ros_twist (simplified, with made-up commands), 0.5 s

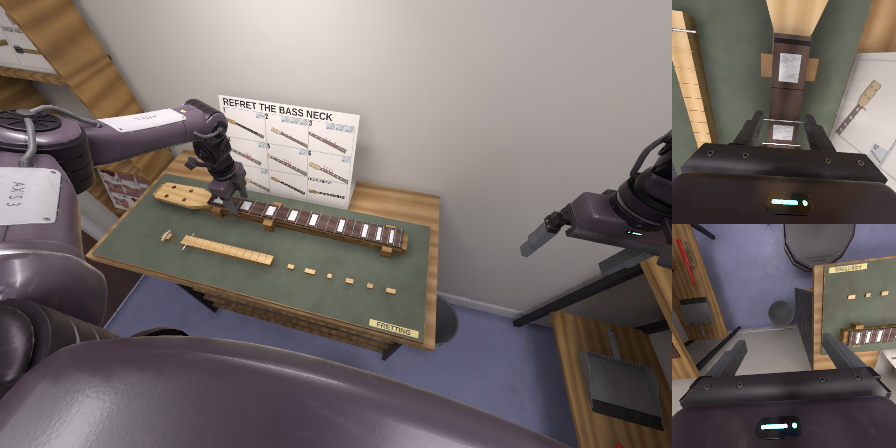R 420 -291 304, 0 0 -100, 0 100 0, 110. L 539 448 70, 0 0 -100, 100 2 0, 59. Base. Head 16 54. Camera 126 20 679, 56 16 -82, 27 -96 0

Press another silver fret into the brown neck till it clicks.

right_twist: {linear: {x: 0.000, y: -0.001, z: 0.000}, angular: {x: 0.00, y: 0.00, z: 0.00}}
right_gripper: {position: 0.110}
left_twist: {linear: {x: -0.001, y: 0.000, z: -0.008}, angular: {x: 0.00, y: 0.00, z: 0.00}}
left_gripper: {position: 0.049}
cmd_vel: {linear: {x: 0.000, y: 0.000}, angular: {z: 0.000}}
head: {pan: 0.00, tilt: 0.00}
